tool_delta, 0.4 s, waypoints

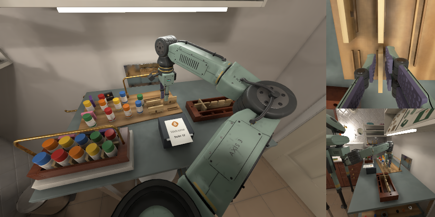R 12 358 476, 0 100 0, -30 0 95, 15. Base. Head -8 43. Camera 420, 0 68 73, 100 0 0

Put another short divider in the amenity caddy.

R500500506500500500500 B500501500
